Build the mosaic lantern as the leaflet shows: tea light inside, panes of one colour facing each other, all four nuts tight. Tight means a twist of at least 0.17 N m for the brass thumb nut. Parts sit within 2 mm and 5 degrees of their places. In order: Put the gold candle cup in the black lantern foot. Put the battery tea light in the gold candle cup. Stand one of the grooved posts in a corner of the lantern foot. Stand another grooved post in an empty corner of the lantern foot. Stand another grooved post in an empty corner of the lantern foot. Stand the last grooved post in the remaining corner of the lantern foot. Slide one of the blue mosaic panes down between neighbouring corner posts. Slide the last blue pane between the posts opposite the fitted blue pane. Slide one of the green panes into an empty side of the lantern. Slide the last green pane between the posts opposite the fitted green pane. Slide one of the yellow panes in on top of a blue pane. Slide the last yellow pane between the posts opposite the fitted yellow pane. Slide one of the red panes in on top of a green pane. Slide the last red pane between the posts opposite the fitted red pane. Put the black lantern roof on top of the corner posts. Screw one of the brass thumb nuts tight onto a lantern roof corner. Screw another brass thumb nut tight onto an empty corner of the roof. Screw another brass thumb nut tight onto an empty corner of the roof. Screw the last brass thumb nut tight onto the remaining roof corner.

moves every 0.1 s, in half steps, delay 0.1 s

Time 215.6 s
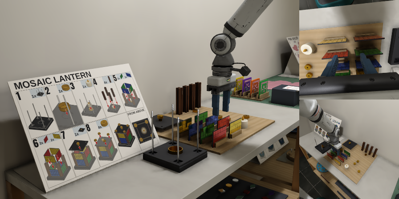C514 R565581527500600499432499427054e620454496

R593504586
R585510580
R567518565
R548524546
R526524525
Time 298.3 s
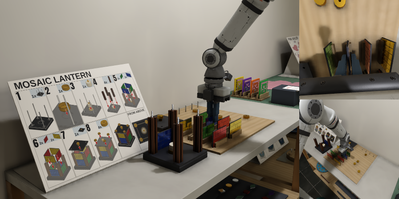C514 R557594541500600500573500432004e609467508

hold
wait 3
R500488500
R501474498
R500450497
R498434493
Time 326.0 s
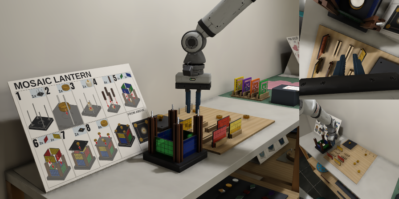C514 R534578519500600499408500540018e604465493

R471518559502560501500
R479524542502542501500
R489524522502524501500
R496520509500510500500
R499510502
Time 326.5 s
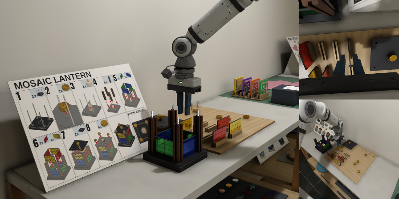C514 R529584529500600500427500568018e599472499

R500504500
hold
hold
R501506498
R501516498
R501532498
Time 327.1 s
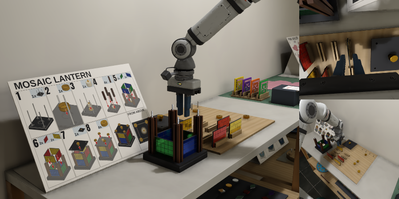C514 R529585528500600500427500568018e598473499

R500540500
R502538501
R502528501
R500516500
hold
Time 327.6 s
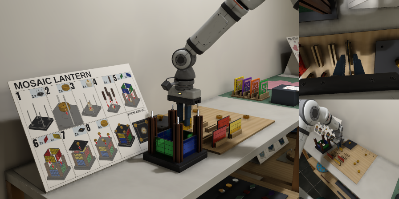C514 R529594529500600500427500568018e595477500

hold
R500500500500500500482
hold
hold
hold
hold
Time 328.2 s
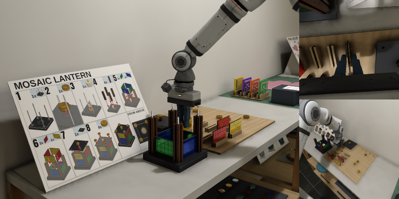C514 R529594529500600500427500568005e595477500

hold
hold
hold
R500488500
R500474500
R500454500
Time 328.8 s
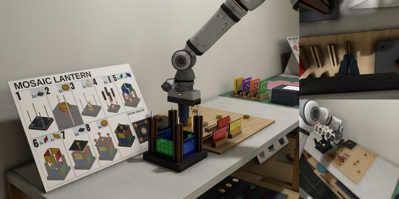C514 R529593529500600500427500568003e595476500

R500438500
R500420500
R500408500
R501402498
R498404493
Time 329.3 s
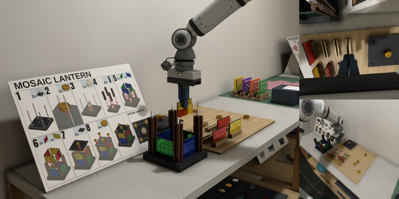C514 R529571528500600500427500568003e603467497

R488414479
R478428459
R465444437
R455458417
R447468401
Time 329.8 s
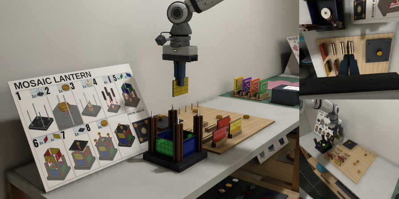C514 R522554516500600500427500568003e605463489

R446476395
R450486403
R456500418
R467514441
R479524462
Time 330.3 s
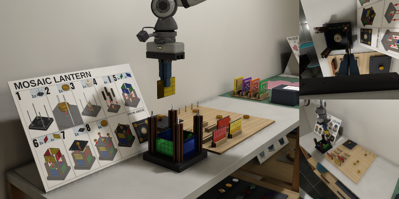C514 R510552493500600500427500568003e598467480

R492526481
R498520493
R501512498
hold
R500500500
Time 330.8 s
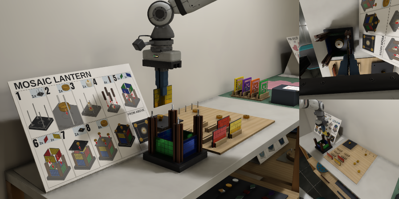C514 R509556491500600500427500568003e596469479

hold
R500500500
R500506500
R500514500
R500524500
R498530499
R500528500
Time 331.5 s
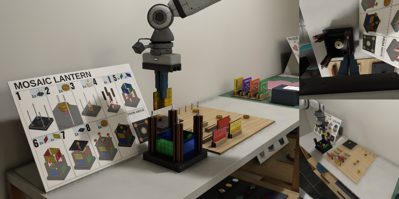C514 R509560491500600500427500568003e595470479

R500520500
R500512500
R500506500
hold
hold
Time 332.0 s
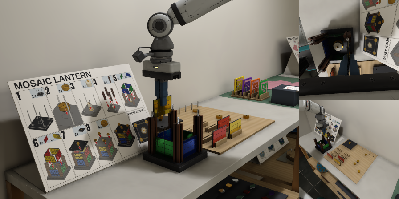C514 R508564491500600500427500568003e594471479

hold
R500512500
R500526500
R500544500
R500550500
R500546500
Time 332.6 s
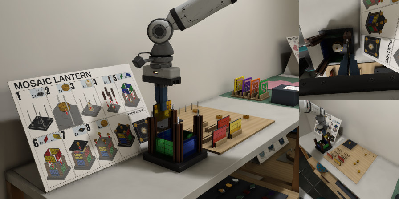C514 R508569491500600500427500568003e592473479

R503534500
R503520500
R500510500
hold
hold
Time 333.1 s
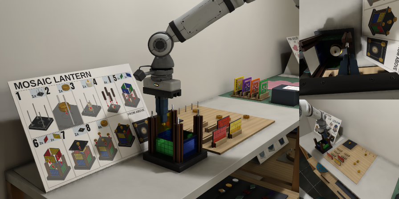C514 R508577491500600500427500568003e590476480

hold
R501504498500500500515
hold
hold
R500502500
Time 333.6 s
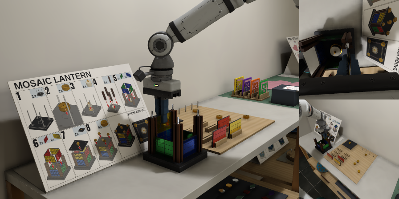C514 R508578491500600500427500568016e590476480

hold
hold
hold
hold
hold
R500488500
